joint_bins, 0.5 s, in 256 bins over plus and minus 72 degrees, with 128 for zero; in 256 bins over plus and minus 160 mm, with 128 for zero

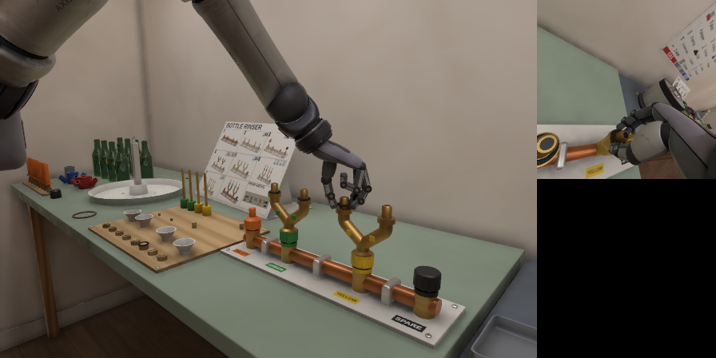R joints 147 41 -11 99 74 26 -80, 506 -436 151, 4 0 -100, 71 -71 3, 19, tips 13 22 105, 20 53 106, 5 54 105, -8 35 49. Torso joints 761. Base. Camera -16 -775 318, 69 70 -20, 71 -71 -1

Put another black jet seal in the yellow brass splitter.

128 128 128 128 128 128 128 108 128 122 128 128 136 128 128 134 128 128 127 131 128 128 128 128
